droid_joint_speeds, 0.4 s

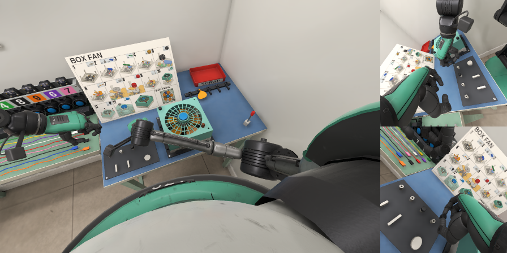R joints 24 8 -64 95 -2 -72 47, 384 108 865, 0 -1 -100, 94 34 0, 3, tips 17 34 106, 18 58 108, 6 45 62, -10 43 56, -22 42 51. L joints 3 60 -13 109 88 -66 -53, 384 264 950, 0 -1 -100, -35 94 -1, 13, tips 17 -27 106, 18 -66 108, 7 -44 74, -10 -40 66, -22 -39 59. Torso joints 381. Base. Head -15 59. Camera 73 -17 1423, 49 -13 -86, -26 -97 0

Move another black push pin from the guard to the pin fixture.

[-0.03, -0.01, -0.02, -0.13, -0.04, 0.13, 0.03, 1.00, -0.005, -0.027, 0.019, -0.008, 0.024, 0.021, 0.000, 0.001, -0.002, 0.001, 0.002, -0.003, -0.001, 0.003, -0.003, 0.00, 0.00, 0.00, 0.00, 0.00, 0.00, 0.00, 0.87, 0.000, 0.000, 0.000, 0.000, 0.000, 0.000, 0.000, 0.000, 0.000, 0.000, 0.000, 0.000, 0.000, 0.000, 0.000, 0.000, 0.000, 0.000, 0.000, 0.00, 0.00]
